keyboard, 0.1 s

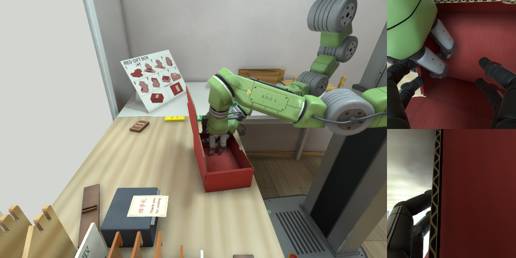R 49 440 643, -73 68 -12, 15 0 -99, 5, tips 18 -12 144, 18 9 142, -18 8 145, -18 -12 144. L 64 407 591, -7 94 32, 15 33 -93, 85, tips 18 48 146, 18 -53 145, -18 -52 146, -18 48 147. Base. Camera 1258, 0 51 86, 100 1 0

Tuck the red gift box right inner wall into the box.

R> d1 f2 x5 thumb 0 1 -1 index 0 3 3 middle 0 -2 -2 L> d1 f3 s1 x13 index 0 2 0 middle 0 1 0
